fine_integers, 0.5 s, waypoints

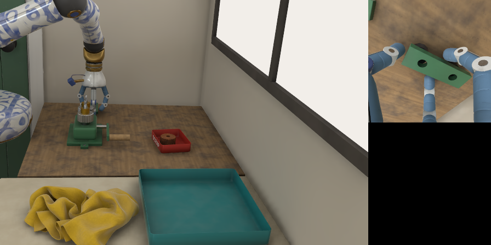R 423 233 26, 1 0 -100, -1 100 0, 57, tips 0 -47 147, 27 15 147, -27 15 147. Base. Camera 444 -1360 586, 19 92 -35, 98 -17 8
42331,23262,2627,-102,31352,-16,5653,0,-4726,14670,2685,1541,14701,-2661,1506,14700,0,0,0

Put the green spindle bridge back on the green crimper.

42334,23261,2626,39,31317,59,3291,0,-4126,14670,1589,880,14459,-1542,931,14453,16,3,0
